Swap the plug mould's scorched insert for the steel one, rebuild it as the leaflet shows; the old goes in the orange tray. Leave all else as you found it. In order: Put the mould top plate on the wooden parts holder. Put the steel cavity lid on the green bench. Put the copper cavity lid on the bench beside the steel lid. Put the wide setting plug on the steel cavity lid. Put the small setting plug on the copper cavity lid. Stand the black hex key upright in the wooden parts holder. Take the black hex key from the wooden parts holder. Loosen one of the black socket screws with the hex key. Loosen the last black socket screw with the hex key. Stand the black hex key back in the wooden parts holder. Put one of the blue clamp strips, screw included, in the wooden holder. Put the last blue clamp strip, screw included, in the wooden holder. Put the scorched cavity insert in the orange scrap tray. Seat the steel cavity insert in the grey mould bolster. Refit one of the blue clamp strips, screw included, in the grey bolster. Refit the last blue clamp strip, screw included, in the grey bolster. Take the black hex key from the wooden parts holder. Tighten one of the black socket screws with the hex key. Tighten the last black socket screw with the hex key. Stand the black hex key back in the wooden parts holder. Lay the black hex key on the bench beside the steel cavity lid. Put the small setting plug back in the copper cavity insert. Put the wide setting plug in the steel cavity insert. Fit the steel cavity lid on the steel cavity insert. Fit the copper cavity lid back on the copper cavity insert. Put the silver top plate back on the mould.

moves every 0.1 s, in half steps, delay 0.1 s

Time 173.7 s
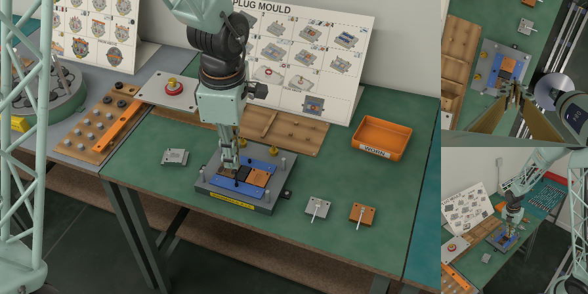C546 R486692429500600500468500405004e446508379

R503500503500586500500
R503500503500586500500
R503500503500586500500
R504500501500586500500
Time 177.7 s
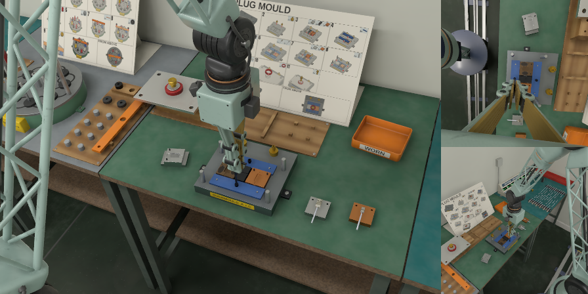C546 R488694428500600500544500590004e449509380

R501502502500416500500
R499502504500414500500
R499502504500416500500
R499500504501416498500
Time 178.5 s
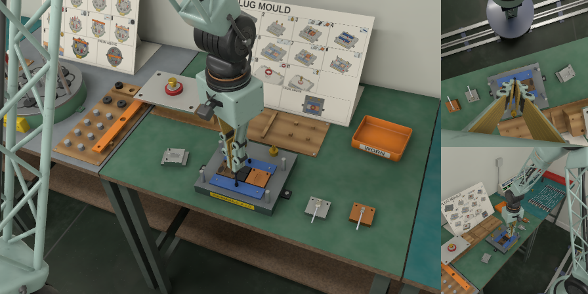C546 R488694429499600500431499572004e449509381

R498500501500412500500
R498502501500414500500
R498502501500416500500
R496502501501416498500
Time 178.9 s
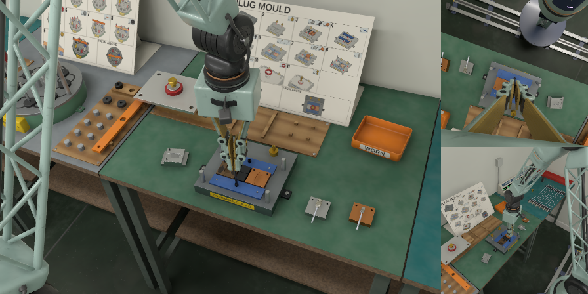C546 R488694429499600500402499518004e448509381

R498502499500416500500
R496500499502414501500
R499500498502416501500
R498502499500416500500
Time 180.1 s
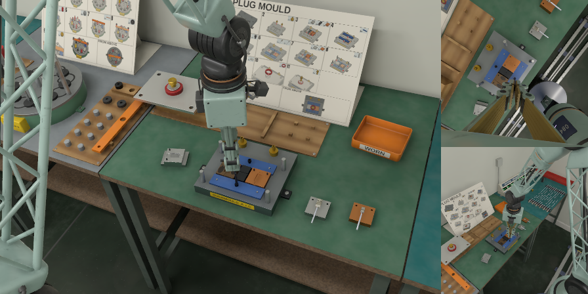C546 R486694428500600500507500400004e448508380

R501502498500416500500
R501502498500428500500
R501502498500458500500
hold
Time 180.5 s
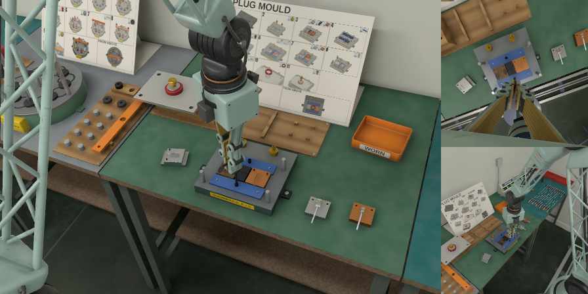C546 R486694428500600500561500421004e448508380

hold
hold
R499494502500508500500
R499488502500518500500
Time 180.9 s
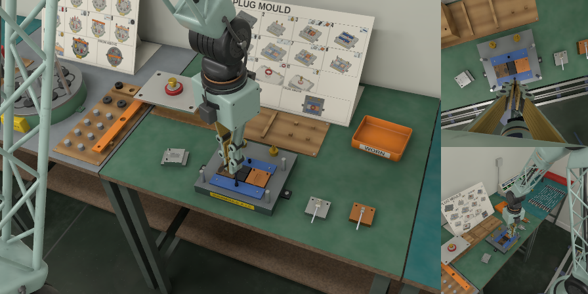C546 R486694427500600500566500425003e448508380

R499488502500544500500
R498494501500568500500
R497498503500582500500
R499500504500584500500
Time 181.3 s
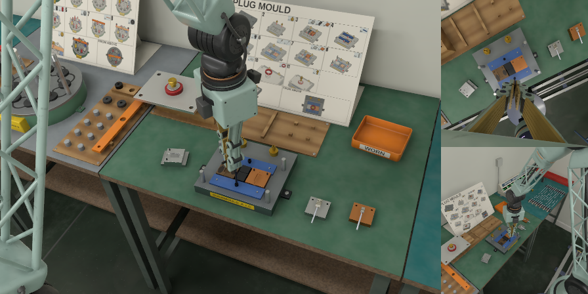C546 R486692428500600500541500409004e447508379

R501500504500582500500
R501500502500582500500
R501500502500584500500
R501500502500586500500
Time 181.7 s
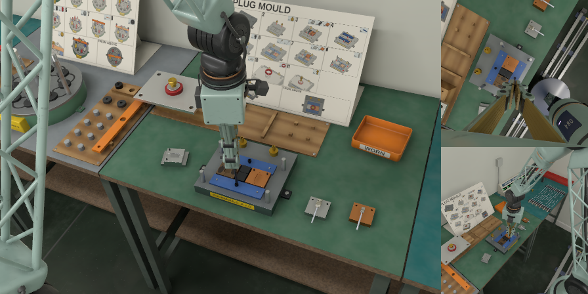C546 R486692429500600500483500402004e446508379

R501500504500586500500
R501500502498586499500
R503500503498586499500
R503500503500586500500
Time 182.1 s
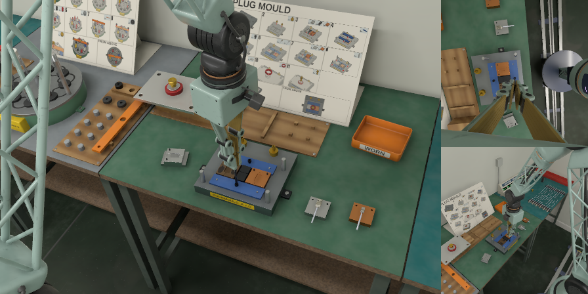C546 R486692429500600500429500430004e446508379

R504500501500588500500
R504500501500588500500
R504500501500586500500
R504500499500586500500
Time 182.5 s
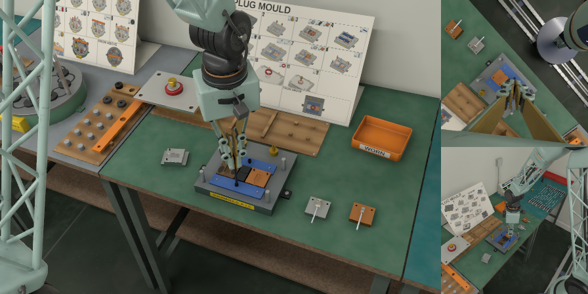C546 R487692429500600500401500485004e447508380

R504500499500586500500
R502500499500586500500
R502500499500586500500
R502500499500586500500
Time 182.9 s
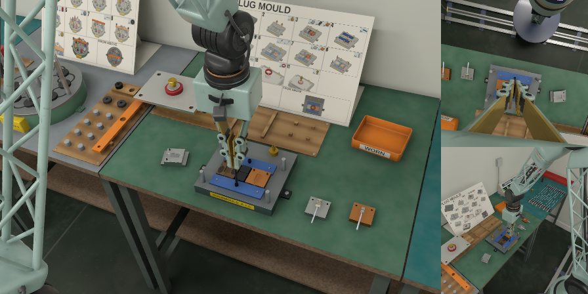C546 R488692429500600500411500545004e447508380

R503500497500586500500
R501500496500586500500
R501500496500588500500
R501498498500588500500
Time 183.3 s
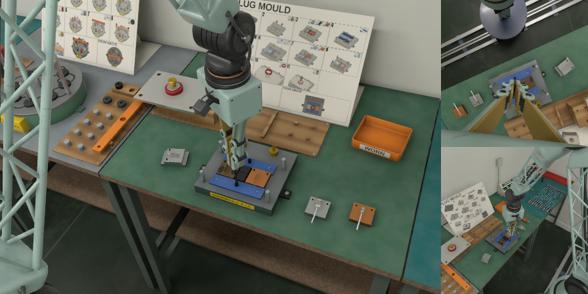C546 R488692429500600500454500589004e448508379

R501500496498586499500
R499500496498586499500
R499500498500586500500
R499498498500586500500
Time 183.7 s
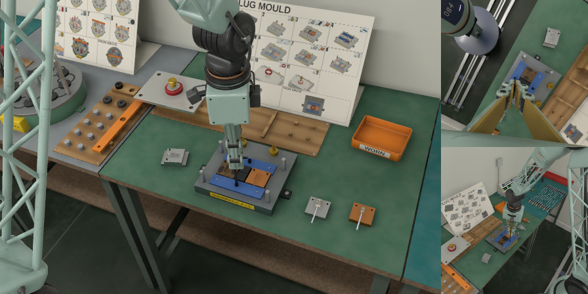C546 R488692428500600500514500599004e448508379

R499500498500586500500
R499500498500588500500
R497500497500588500500
R497500497500584500500
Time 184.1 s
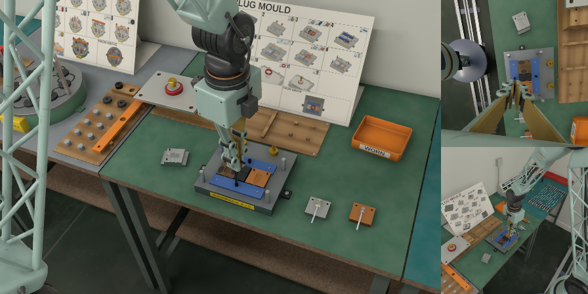C546 R488692428500600500570500572004e447508379

R496502499500584500500
R496504499500576500500
R498508499500546500500
R500512500
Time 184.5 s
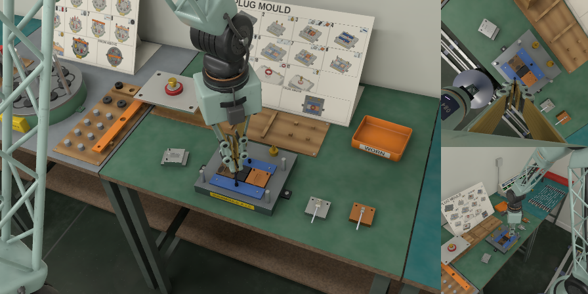C546 R487692427500600500598500521004e447508379

R500510500500502500500
hold
hold
R500500500500494500500
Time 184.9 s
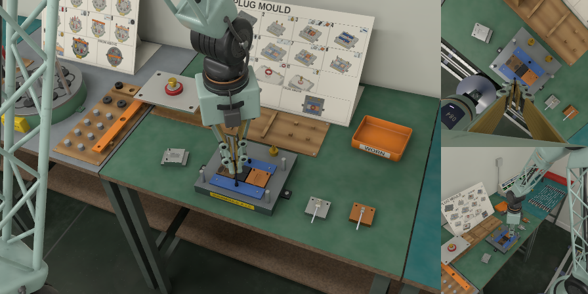C546 R487694427500600500599500513004e448508380

R502500501500466500500
R502502501500436500500
R504502501500420500500
R504500501500416500500
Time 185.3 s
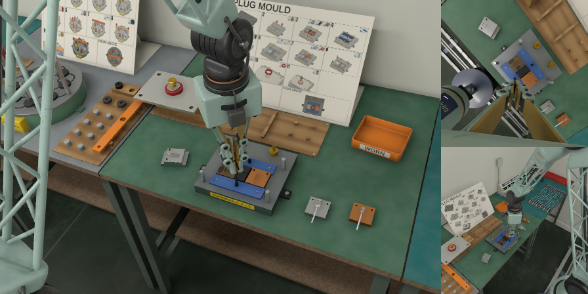C546 R488694427500600500594500535004e448508379

R503500503500414500500
R501500502500416500500
R501500502501416498500
R501500502501416498500
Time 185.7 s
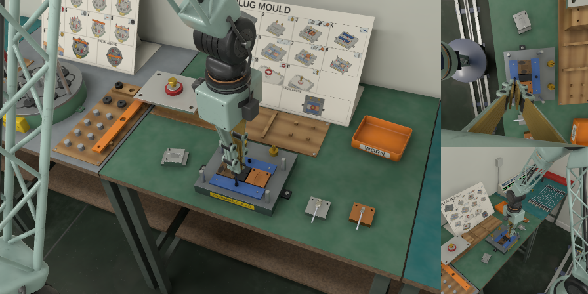C546 R488694428500600500557500582004e449509380

R501500502500416500500
R501500504498416499500
R501500504498416499500
R499500502501416498500
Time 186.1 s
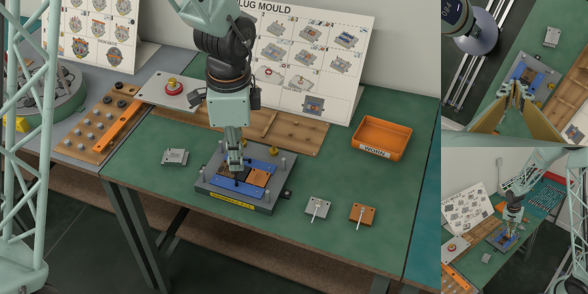C546 R489694428500600500500500600004e449509380

R499500502500416500500
R499500502500416500500
R499500504498414499500
R498500501501414498500
